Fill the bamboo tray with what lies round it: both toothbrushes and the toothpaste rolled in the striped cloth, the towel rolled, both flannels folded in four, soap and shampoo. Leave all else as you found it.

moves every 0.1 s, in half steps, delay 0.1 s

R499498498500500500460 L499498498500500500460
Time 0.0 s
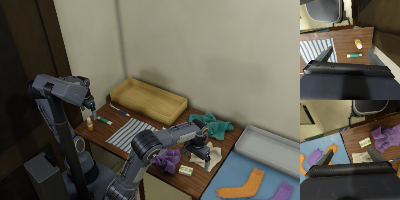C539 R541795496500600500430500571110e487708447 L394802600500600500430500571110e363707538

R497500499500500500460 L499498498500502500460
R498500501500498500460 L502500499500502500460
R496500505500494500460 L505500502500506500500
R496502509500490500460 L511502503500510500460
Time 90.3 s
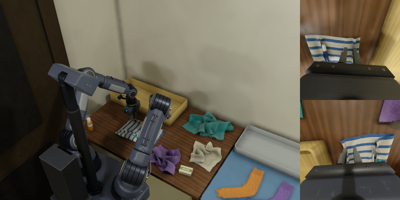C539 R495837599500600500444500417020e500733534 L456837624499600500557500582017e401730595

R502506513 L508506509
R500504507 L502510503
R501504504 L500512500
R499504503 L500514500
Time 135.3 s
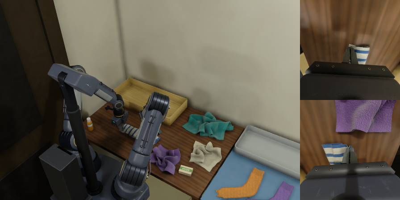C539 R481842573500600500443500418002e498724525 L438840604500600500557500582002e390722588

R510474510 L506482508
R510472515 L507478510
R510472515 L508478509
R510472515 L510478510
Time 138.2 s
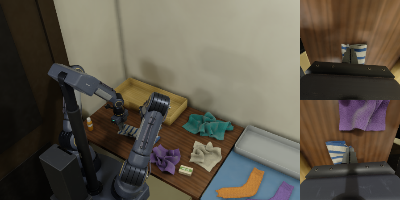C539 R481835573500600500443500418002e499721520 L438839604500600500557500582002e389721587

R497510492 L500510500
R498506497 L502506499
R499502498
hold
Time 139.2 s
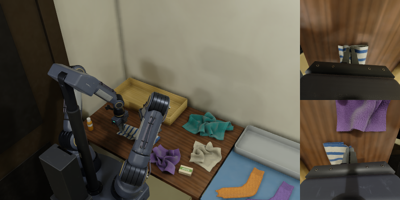C539 R481838572500600500443500418002e498722522 L438841604500600500557500582011e390722588

hold
L501492497
L501486497
L499478498
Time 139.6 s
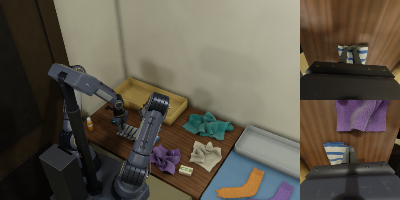C539 R481838572500600500443500418002e498722521 L438840604500600500556500583016e390722588

L499476498
L498478497
L499482496500500500508
L497490492
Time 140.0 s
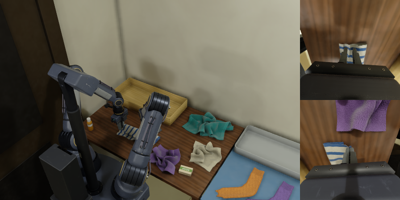C539 R481838572500600500443500418002e498722521 L438836604500600500556500583016e388720586

L495496489
L491500484
L489500481
L488500479
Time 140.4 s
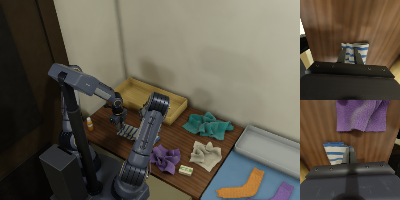C539 R481838572500600500443500418002e498722521 L437835602500600500556500583024e387719585

L488500479
L490502482
L492500488
hold
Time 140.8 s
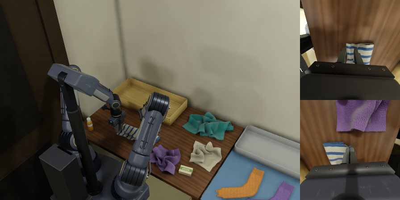C539 R481838572500600500443500418002e498722521 L435836598500600500556500583024e386718583

hold
hold
L501502497500500500497
L501508497
L501514497
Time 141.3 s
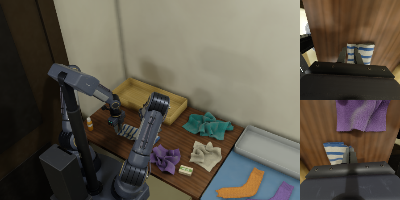C539 R481838572500600500443500418002e498722521 L434836598500600500556500583024e386718583

L502518496
L502518496
L503518498
L502514499499500498500
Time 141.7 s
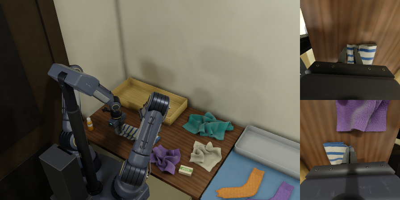C539 R481838572500600500443500418002e498722522 L435839598500600500556500583021e388719585

L501510497
L501504497
hold
hold
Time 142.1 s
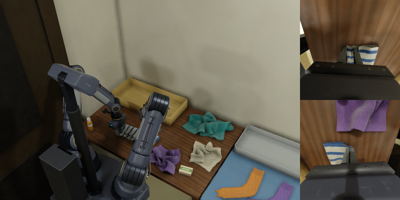C539 R481838572500600500443500418002e498722521 L435842598501600499556500583021e389720586

hold
L499500498
L499502498
L499504498
L499504498
L499504498
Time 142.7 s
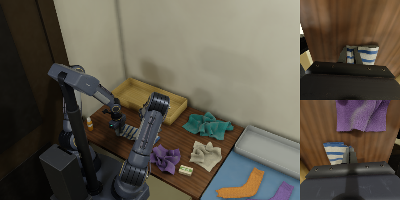C539 R481838572500600500443500418002e498722521 L435842598501600500556500583021e390721587

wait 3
L499504498500500500493
hold
hold
L499502498500500500504
hold
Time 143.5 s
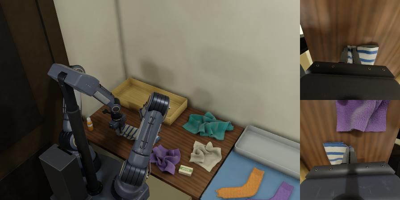C539 R481838572500600500443500418002e498722522 L435842598501600500556500583014e390721587

hold
L499504498498500501494
hold
hold
hold
